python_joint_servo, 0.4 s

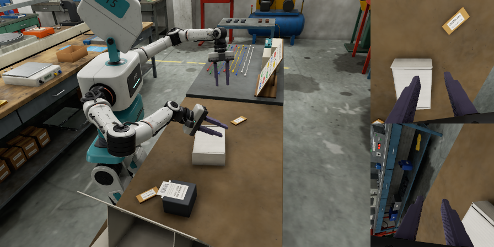R joints 95 56 -104 129 -152 56 -11, 551 -140 1027, 81 26 -53, -51 -16 -85, 34. L joints 108 46 -96 78 -67 86 -46, 548 231 1083, 8 -29 -95, 98 18 2, 46. Torso joints 380. Base. Camera 544 -1125 1700, -13 83 -54, 99 12 -5
right.servo_j([1.657, 0.969, -1.821, 2.256, -2.654, 0.976, -0.183])
right.gripper.move(0.034)
left.servo_j([1.891, 0.799, -1.675, 1.366, -1.172, 1.510, -0.808])
left.gripper.move(0.046)
torso.move(0.380)
base.move(0.000, 0.000, 0.000)

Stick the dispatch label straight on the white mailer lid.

right.servo_j([1.658, 0.976, -1.821, 2.266, -2.658, 0.978, -0.182])
left.servo_j([1.895, 0.805, -1.674, 1.380, -1.173, 1.509, -0.800])
base.move(-0.011, 0.000, -0.030)
